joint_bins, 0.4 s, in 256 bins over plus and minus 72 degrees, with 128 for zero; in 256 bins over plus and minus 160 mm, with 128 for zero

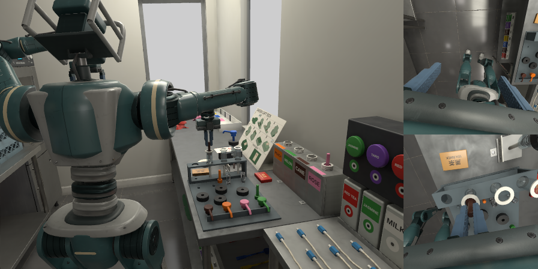R joints 97 58 -107 94 93 -79 21, 480 -327 199, -1 0 -100, 26 -97 0, 11. L joints 142 41 -102 112 134 -97 70, 322 144 487, 0 0 -100, 0 -100 0, 110. Torso joints 475. Base. Camera -722 -405 595, 96 9 -28, 8 -100 -5

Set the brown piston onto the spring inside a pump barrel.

128 128 128 128 128 128 128 128 128 128 128 128 128 128 128 255 128 128 128 128
